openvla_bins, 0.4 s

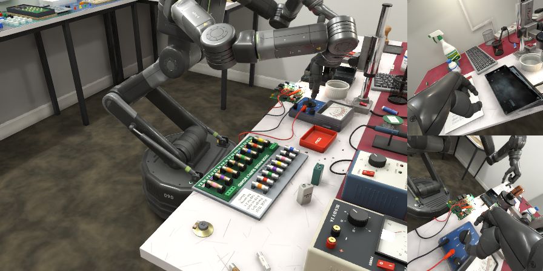R 324 -136 1051, -6 84 54, 16 -52 84, 32, tips 15 14 124, 15 79 125, 6 44 74, -10 40 66, -22 39 60. L 472 -360 1348, 1 95 31, -90 -13 42, 6, tips 15 -31 124, 15 -62 126, 6 -44 74, -10 -40 66, -21 -39 60. Base. Camera 516, -1 -85 -53

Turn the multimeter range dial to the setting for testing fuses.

128 130 130 128 128 128 88 128 128 128 128 128 128 128 128 128 128 128 128 128 128 128 128 128 128 128 128 128 17 128 128 128 128 128 128 128 128 128 128 128 128 128 128 128 128 128 128
